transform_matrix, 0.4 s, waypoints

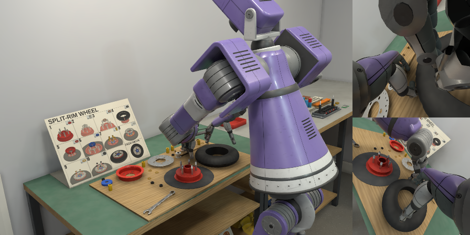R 346 -179 113, 0 0 -100, 87 50 0, 96, tips 15 -12 123, 21 106 124, 4 106 125, -13 107 122. L 496 -142 10, 1 -1 -100, -79 61 -1, 22, tips 16 -22 106, 16 -74 110, 6 -43 74, -10 -40 66. Base. Camera -592 967 709, 69 -65 -31, -70 -71 -5
right matrix: -0.495 0.869 -0.003 0.346 0.869 0.495 -0.002 -0.179 0.000 -0.004 -1.000 0.113; gripper: 0.096; thumb: 0.015 -0.012 0.123; index: 0.021 0.106 0.124; middle: 0.004 0.106 0.125; ring: -0.013 0.107 0.122
left matrix: -0.614 -0.789 0.012 0.496 -0.789 0.614 -0.008 -0.142 -0.001 -0.014 -1.000 0.010; gripper: 0.022; thumb: 0.016 -0.022 0.106; index: 0.016 -0.074 0.110; middle: 0.006 -0.043 0.074; ring: -0.010 -0.040 0.066
base: 0.000 0.000 0.000

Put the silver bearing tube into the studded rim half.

right matrix: -0.495 0.869 -0.002 0.346 0.869 0.495 -0.002 -0.179 -0.001 -0.003 -1.000 0.114
left matrix: -0.614 -0.789 0.001 0.500 -0.789 0.614 0.001 -0.136 -0.002 0.000 -1.000 0.038; thumb: 0.017 -0.022 0.106; index: 0.017 -0.073 0.109
